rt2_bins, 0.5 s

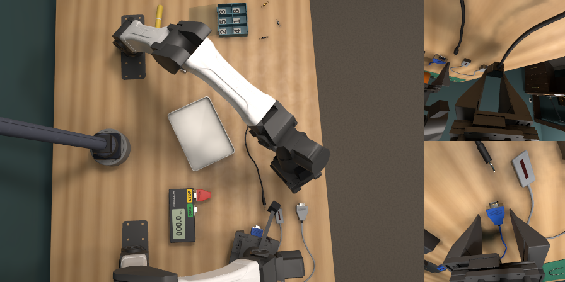R 381 -252 13, 2 0 -100, 96 -27 2, 60. L 478 -91 59, 34 -52 -79, 86 52 2, 30. Camera 275 -131 965, 0 14 -99, 100 -4 0

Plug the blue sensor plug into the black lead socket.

0 127 128 128 128 129 129 170 128 128 128 128 128 128 169
